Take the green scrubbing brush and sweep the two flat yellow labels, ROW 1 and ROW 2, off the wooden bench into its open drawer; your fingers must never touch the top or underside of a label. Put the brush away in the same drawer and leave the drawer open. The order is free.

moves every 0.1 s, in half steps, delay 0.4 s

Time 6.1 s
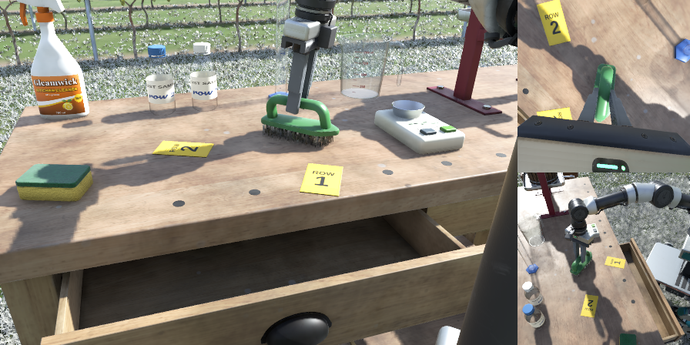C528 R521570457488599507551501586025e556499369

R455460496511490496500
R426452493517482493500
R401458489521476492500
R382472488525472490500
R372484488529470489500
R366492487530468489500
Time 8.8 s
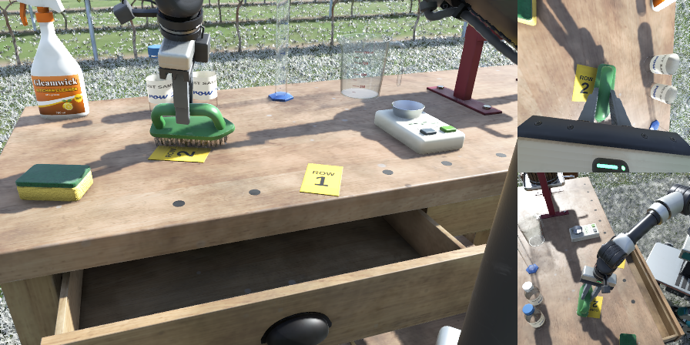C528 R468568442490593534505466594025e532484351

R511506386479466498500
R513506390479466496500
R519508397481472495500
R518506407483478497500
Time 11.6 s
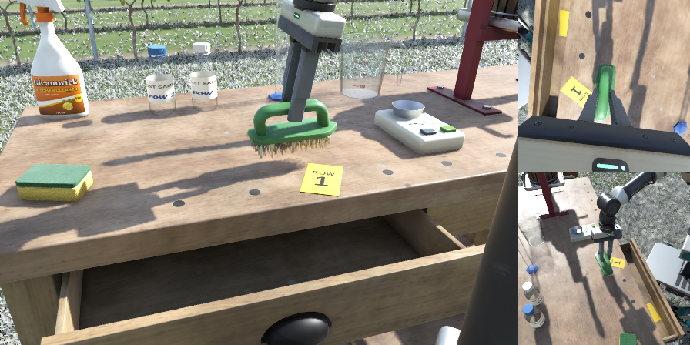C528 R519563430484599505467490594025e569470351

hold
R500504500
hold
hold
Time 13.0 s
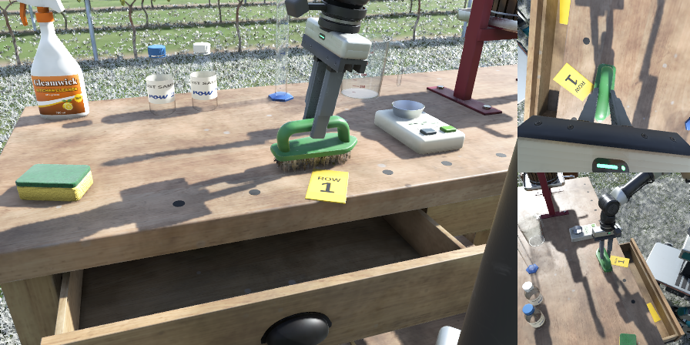C528 R527569423484599506467489594025e573465346

R518504440
R516502442
R515490449
R513474457
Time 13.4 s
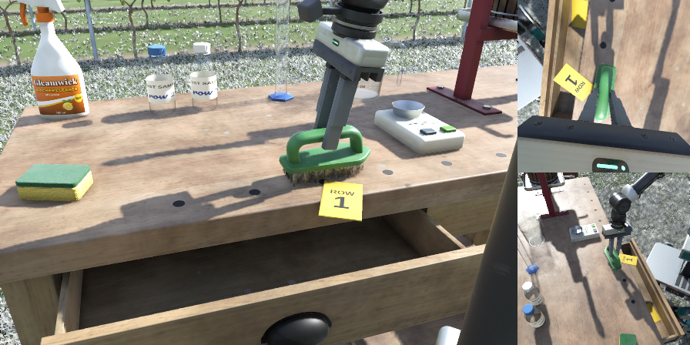C528 R530569412484599506467489594025e575459338

R507458472
R505454483
R503466493
hold
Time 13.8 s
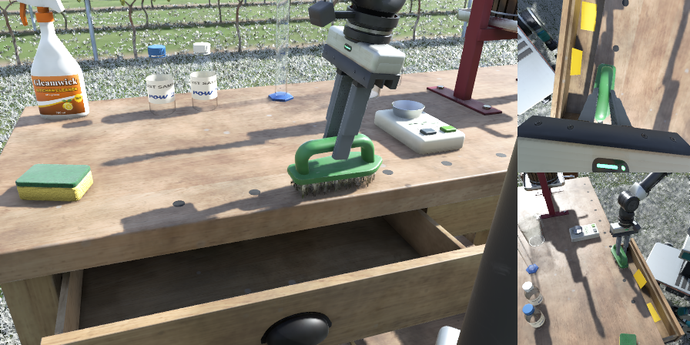C528 R532568404484599505467490594025e576455331

hold
hold
hold
R520500486498502498500
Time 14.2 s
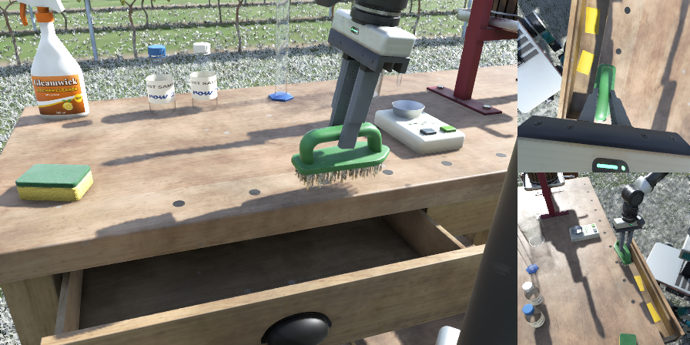C528 R533562402484599505467490594025e576452326

R542500474494502499500
R573500455489506498500
R594504443485508496500
R594528443485508496500
R581558451487506496500e512500498
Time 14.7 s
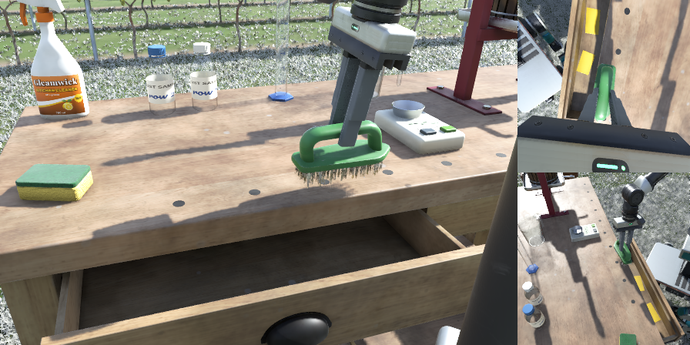C528 R534562401485599505468490594025e576452325

R553592468
R527614483
R511624492
R502624498
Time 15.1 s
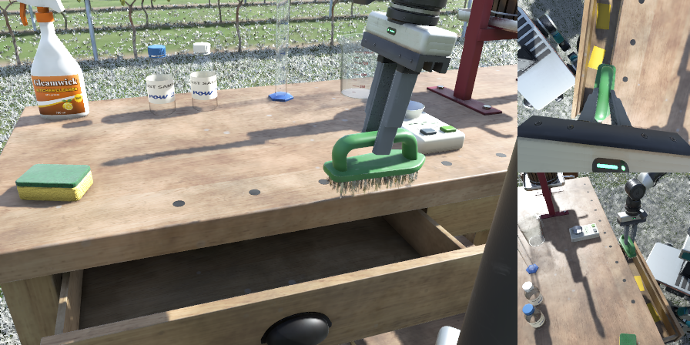C528 R548564393486599499471497596025e579450321

R500620498
R500616500
R500608500
R500598500500500500500
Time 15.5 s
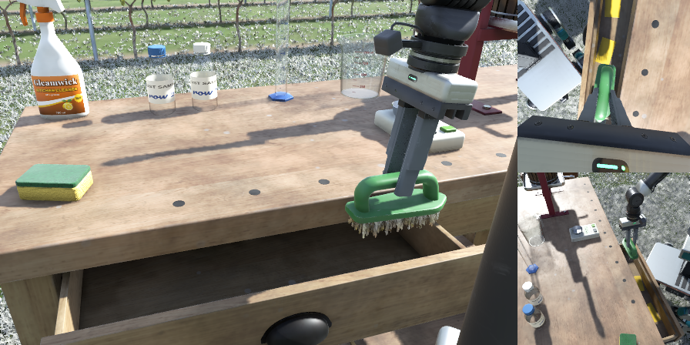C528 R553582390487599496472500596025e581455330

R500576500
R500556500
R500532500
hold
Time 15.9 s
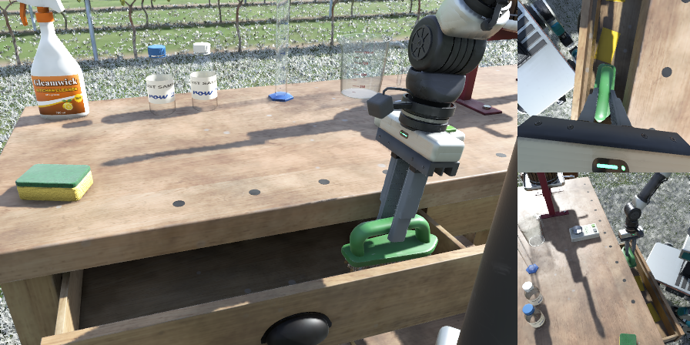C528 R553601390487599496472500596025e583463342

hold
hold
R500502500500500500518
hold
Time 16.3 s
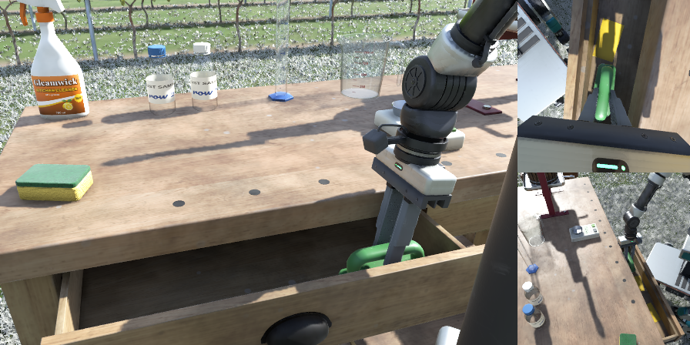C528 R553609390487599496472500596025e583467347

hold
hold
R500496500
R500480500
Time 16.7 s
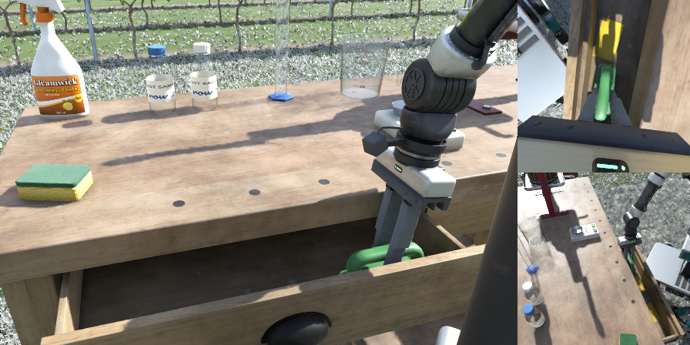C528 R553610390487599496472500596043e583467347

R500458500
R500428500
R500404500
R500386500
R500376500500500500523
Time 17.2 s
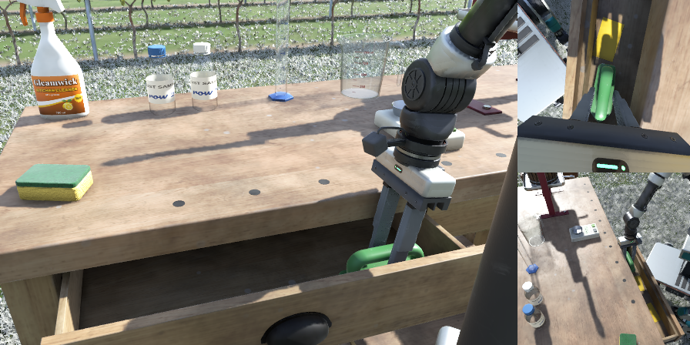C528 R553608390487599496472500596043e583466345

R500372500
R500372500500500500540
R500376498498500500526
R500386498498500500518
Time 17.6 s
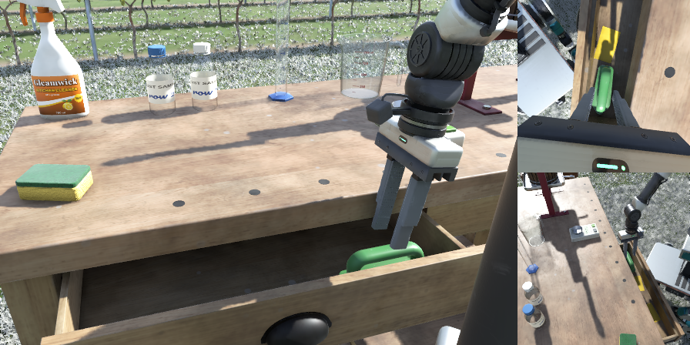C528 R553593390487599496472500596043e583457334

R500406498
R500430500
R498458500
hold
